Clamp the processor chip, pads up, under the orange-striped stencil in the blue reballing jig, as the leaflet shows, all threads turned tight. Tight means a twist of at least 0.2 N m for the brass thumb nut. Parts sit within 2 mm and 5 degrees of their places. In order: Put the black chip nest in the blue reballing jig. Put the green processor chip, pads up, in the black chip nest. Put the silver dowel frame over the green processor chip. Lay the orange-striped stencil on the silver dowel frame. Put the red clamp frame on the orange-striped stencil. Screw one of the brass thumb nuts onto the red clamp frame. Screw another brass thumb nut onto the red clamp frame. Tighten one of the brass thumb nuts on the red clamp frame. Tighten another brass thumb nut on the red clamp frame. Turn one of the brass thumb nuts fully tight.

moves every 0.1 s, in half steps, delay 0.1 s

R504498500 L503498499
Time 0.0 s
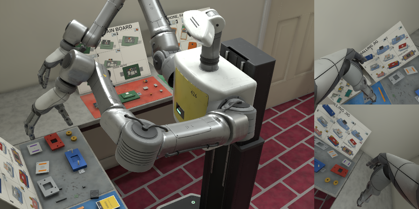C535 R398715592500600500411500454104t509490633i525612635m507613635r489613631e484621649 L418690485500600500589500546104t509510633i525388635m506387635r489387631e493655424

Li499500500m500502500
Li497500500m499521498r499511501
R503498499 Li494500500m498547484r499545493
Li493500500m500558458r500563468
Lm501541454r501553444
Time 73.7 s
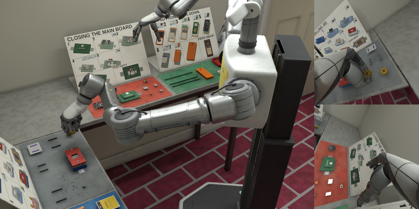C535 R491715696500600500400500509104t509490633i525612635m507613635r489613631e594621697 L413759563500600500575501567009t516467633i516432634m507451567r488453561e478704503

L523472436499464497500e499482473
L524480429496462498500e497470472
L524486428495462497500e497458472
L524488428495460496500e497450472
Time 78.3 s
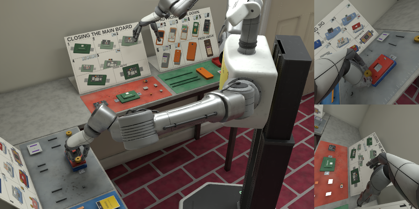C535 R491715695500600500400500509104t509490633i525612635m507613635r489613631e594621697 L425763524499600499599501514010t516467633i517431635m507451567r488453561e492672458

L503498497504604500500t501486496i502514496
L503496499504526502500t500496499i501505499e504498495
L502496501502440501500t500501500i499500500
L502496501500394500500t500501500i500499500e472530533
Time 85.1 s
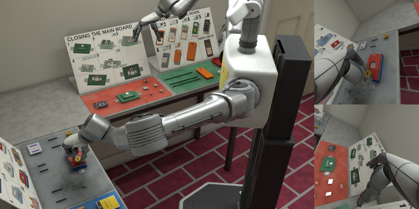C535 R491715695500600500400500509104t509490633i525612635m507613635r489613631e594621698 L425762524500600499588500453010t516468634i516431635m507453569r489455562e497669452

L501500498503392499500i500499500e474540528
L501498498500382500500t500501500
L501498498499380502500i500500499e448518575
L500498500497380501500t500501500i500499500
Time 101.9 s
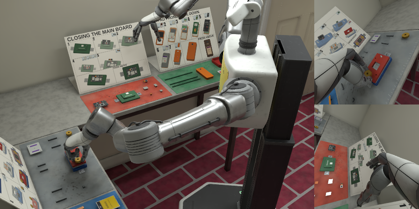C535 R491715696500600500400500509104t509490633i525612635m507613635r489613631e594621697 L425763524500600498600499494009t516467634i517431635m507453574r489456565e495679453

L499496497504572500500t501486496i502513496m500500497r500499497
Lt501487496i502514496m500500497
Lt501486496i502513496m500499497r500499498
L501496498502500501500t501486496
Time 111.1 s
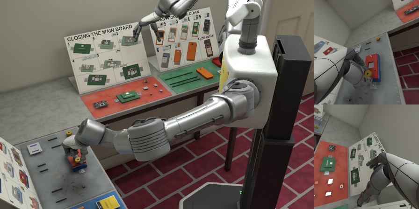C535 R491715696500600500400500509104t509490633i525612635m507613635r489613631e594621697 L425763524500600500583500444013t515470634i516429635m507453569r489454561e498673449

Lt500501500i500499500
Lt499505500i500495500m500500501r500500501
Lt499505500i500494500m500501503r500502505
Li500495500m500500507r500501506
Lm500500507r500501506
Lt500501500m499499507r500501505
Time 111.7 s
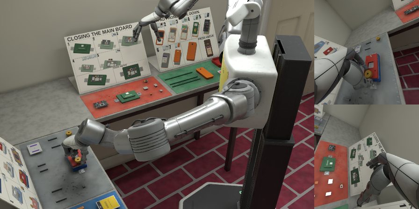C535 R491715695500600500400500509104t509490633i525612635m507613635r489613631e594621697 L425763524500600500583500444020t514475634i516424635m507454572r489456565e498673449

Lr500501504
L503496499
L503494499m500500502
L501484498r500500501
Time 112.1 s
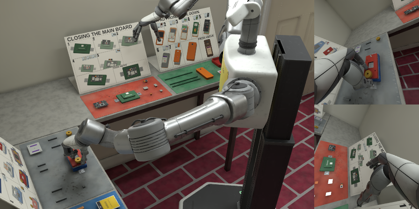C535 R491715695500600500400500509104t509490633i525612635m507613635r489613631e594621697 L425763524500600500583500444021t514475634i516423635m506453579r489457571e498672449

L503470499
L497458512500494500500m500499500
L489454534500482500500
L479464554500470500500e467496542
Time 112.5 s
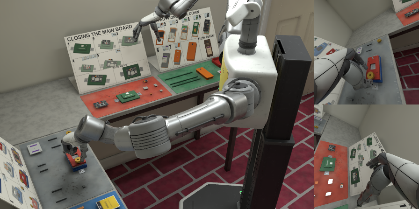C535 R491715695500600500400500509104t509490633i525612635m507613635r489613631e594621697 L425758525500600500584500445021t514475634i516423635m507454580r489457571e499669449

L476480566500464500500e455508559
L474492572500462500500
L473498573499460502500
L473502573499460502500
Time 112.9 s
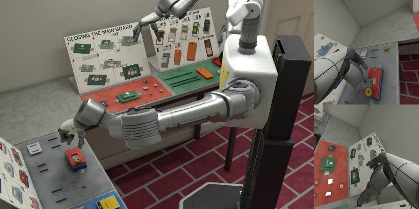C535 R491715696500600500400500509104t509490633i525612635m507613635r489613631e594621697 L419753539501600500595499470021t514475634i516423635m507453580r489457571e489671463

L474504572499460502500
L474504572499460502500e457520593
L474506572499460502500e460514605
L473508573499460502500
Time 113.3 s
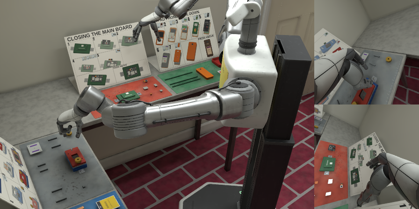C535 R491715696500600500400500509104t509490633i525612635m507613635r489613631e594621698 L414754552500600500600500494021t514475634i516423635m507453580r489457571e482675476

L474510572499462502500
L473510569499462502500
L474516565500464500500
L482524549499472502500
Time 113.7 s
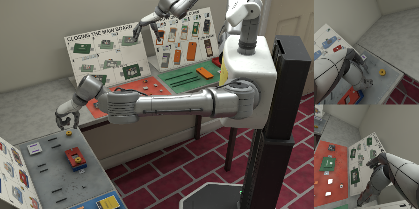C535 R491715696500600500400500509104t509490633i525612635m507613635r489613631e594621697 L408757569501600500597499525021t514475634i516423635m507453580r489457571e476680503

L492530527499484502500
L499528506
L501518498e501512512
L502510496e500504509
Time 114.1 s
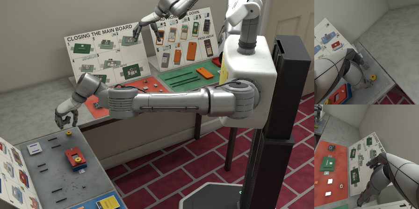C535 R491715696500600500400500509104t509490633i525612635m507613635r489613631e594621697 L406762575501600500594500535021t514475634i516423635m507453580r489457571e476685510

hold
hold
L501500498
hold
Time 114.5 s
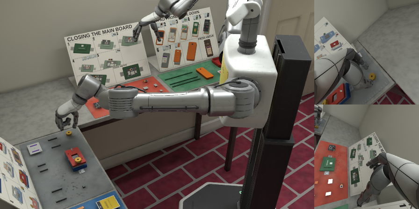C535 R491715696500600500400500509104t509490633i525612635m507613635r489613631e594621697 L406763575500600500594500535021t514475634i516423635m507453580r489457571e476685510

hold
hold
L503506497
L503516497
L502526496
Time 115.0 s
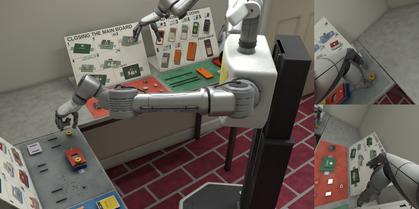C535 R491715696500600500400500509104t509490633i525612635m507613635r489613631e594621697 L406764574500600500594500535021t514475634i516423635m507453580r489457571e476686510

L501526498
L503524499
L503518499t500498500i500502500
L503512499t500499500i500501500
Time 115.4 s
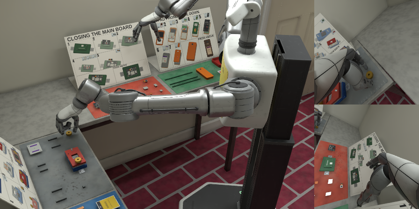C535 R491715696500600500400500509104t509490633i525612635m507613635r489613631e594621697 L405769574500600500594500535021t514475634i516423635m507453580r489457571e476689511

Lt501492499i501507499m500500499r500500499
L502500496t500499500i500501500m500500501r501500500
Lt500498500i500503500m500500501r501500500
Lt501490498i501511498m500500498r500500498
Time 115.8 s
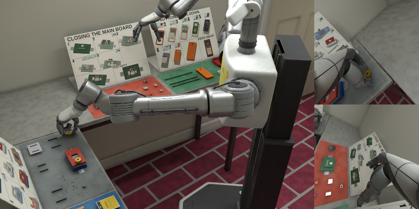C535 R491715696500600500400500509104t509490633i525612635m507613635r489613631e594621697 L406771574500600500594500535015t515471634i517427635m507453579r489457571e476690511

L503498499t500499500i499502500m500499500r499500500
Lt500498501m500500501
Lt500493498i500508498m500500501r500500501
Lt502480494i503520494m500500496r500500497
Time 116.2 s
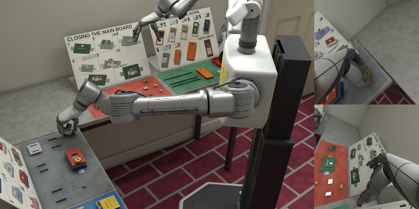C535 R491715696500600500400500509104t509490633i525612635m507613635r489613631e594621697 L406771574500600500594500535012t515469634i516428635m507453580r489457571e476690511

L501496498t503471488i505529488m500500496
L501486498t503472489i505528489m500500497r500500497
L503472497t503472489m500500497r500500497
L503464497t502473490i505528489m500500497r500500497
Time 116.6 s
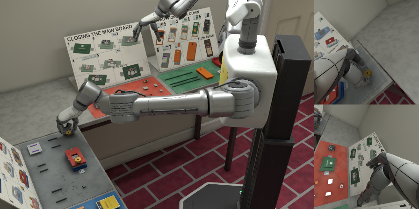C535 R491715696500600500400500509104t509490633i525612635m507613635r489613631e594621697 L405771574500600500594500535008t516466633i516431635m507453576r489457568e476690511

L503464499t503473489m500500497r500500497e500476500
L501476498t503473489m500500497r500499497
L501486498t503472489i503528488m500500497r500499497
Lt503473489m500500497r500499497
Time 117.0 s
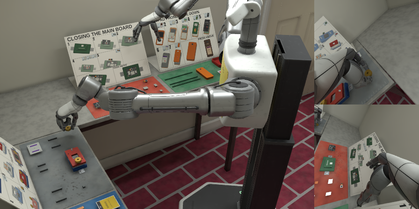C535 R491715696500600500400500509104t509490633i525612635m507613635r489613631e594621697 L406764574500600500594500535008t516466633i519431635m507453572r489456563e476685510

Lt503473489m500500497r500499498
L502498496t503473489m500499497
Lt503473489r500498499
Lt503473489
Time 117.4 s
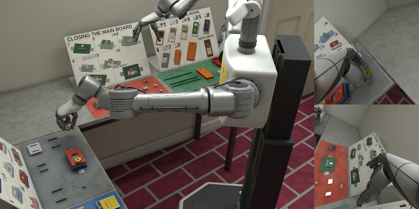C535 R491715696500600500400500509104t509490633i525612635m507613635r489613631e594621697 L406764574500600500594500535008t516466633i518431635m507452568r489455561e476685510

Lt503473489
L503490499t503473489
L503474499t503473489
L504464491500492500500t503473489
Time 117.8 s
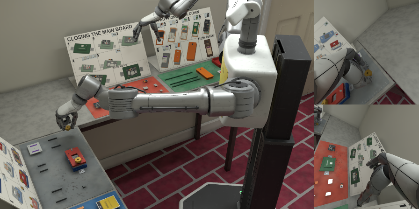C535 R491715696500600500400500509104t509490633i525612635m507613635r489613631e594621697 L406762574500600500594500535008t516466633i518431635m507452568r489453560e476684510

L508464477500480500500t503473489
L512472470500470500500t503473490
L512480464498466499500t503473490
L513486462498464499500t504473489e500492504
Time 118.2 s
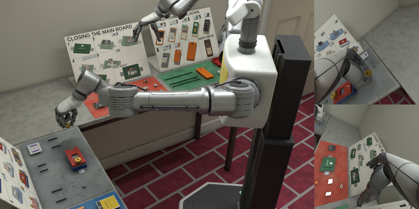C535 R491715696500600500400500509104t509490633i525612635m507613635r489613631e594621697 L407756569500600500586500551009t516466633i518431635m507452568r489453560e476681508

L513488462498464499500t504473489e500492509
L514490460497462501500t504473489
L514490460497462501500t504473489
L516492461496462498500t504473489
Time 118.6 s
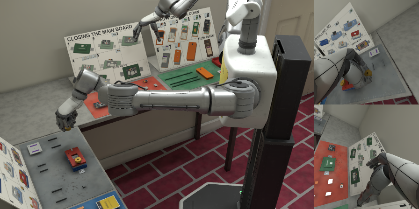C535 R491715696500600500400500509104t509490633i525612635m507613635r489613631e594621697 L409755562499600499572501570008t516466633i518431635m507452568r489453560e476680508

L515492463496462498500t504473490
L515494463497462501500t504473490
L513494462497462501500t504473490
L513494462498464499500t504473489
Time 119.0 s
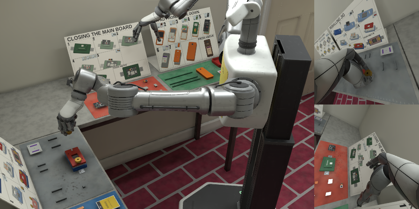C535 R491715696500600500400500509104t509490633i525612635m507613635r489613631e594621697 L412754555500600498551502586009t516466633i518431635m507452568r489453560e476680508

L513496462498464499500t504473489e499502506
L514498460497462501500t504473489e500502504
L516498461497462501500t504473489
L514506465497464501500t504473490
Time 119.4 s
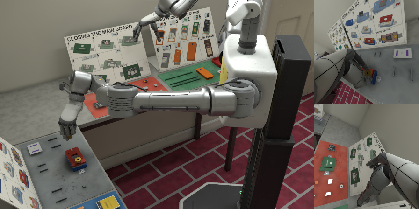C535 R491715696500600500400500509104t509490633i525612635m507613635r489613631e594621697 L414753546500600497523503597008t516466633i518431635m507452568r489453560e476681506

L511514466497468501500e498512510
L509522476498478499500e500502513
L506526487500490500500e497504516
L503524497e500506513
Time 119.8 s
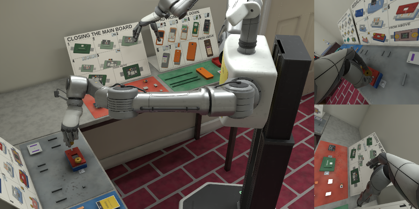C535 R491715696500600500400500509104t509490633i525612635m507613635r489613631e594621697 L416757542500600496507504600009t516466633i518431635m507452568r489453560e476682507

L503516497500500500500
L501508498
hold
hold
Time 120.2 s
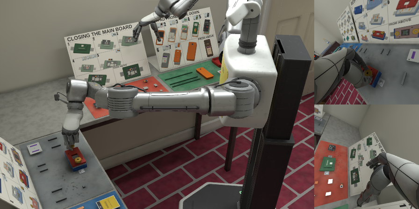C535 R491715696500600500400500509104t509490633i525612635m507613635r489613631e594621697 L416760542500600496507504600009t516466633i518431635m507452568r489453560e476683508

L503498497
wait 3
L501500498
L501504498
L503506499
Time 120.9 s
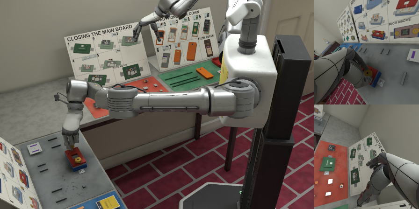C535 R491715696500600500400500509104t509490633i525612635m507613635r489613631e594621697 L416761542500600496507504600009t516466633i518431635m507452568r489453560e476683508

L503506499
L503506499
L502504496
L503502497
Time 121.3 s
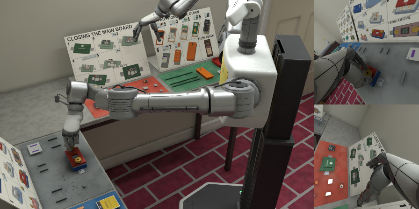C535 R491715696500600500400500509104t509490633i525612635m507613635r489613631e594621697 L416762542500600495507504600009t516466633i518431635m507452568r489453560e476684509

hold
L503500499
hold
hold
L501498498500546500500t505478493i503523491
